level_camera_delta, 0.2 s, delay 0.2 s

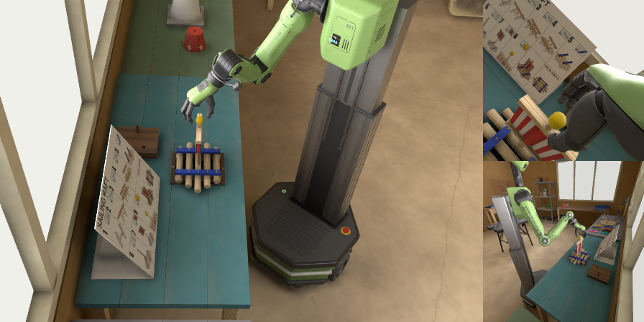R -41 1219 1361, 0 100 0, -93 0 -36, 49, tips 15 15 124, 24 79 126, 7 79 126, -10 40 66. Base. Camera 1482, 6 72 69, 100 -8 0

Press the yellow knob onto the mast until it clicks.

R505483501500500500501t500499500i500500500m500500500r500500499 B500500500
